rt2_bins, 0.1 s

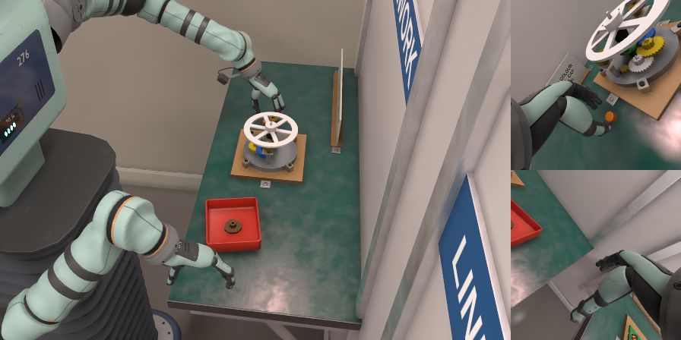R 408 -114 163, 0 0 -100, 96 26 0, 81, tips 13 -10 103, 18 89 104, 3 90 105. L 387 518 42, 0 0 -100, -99 16 0, 35, tips 13 -15 105, 20 -63 105, 6 -63 106. Base. Camera 614 -592 928, -16 70 -70, 97 23 1

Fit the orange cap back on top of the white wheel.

0 128 128 128 128 128 128 0 128 128 128 128 128 128 128 128 128 127 128 122 128 128 128 177 128 126 128 128 130 128 128 130 128 128 128 128
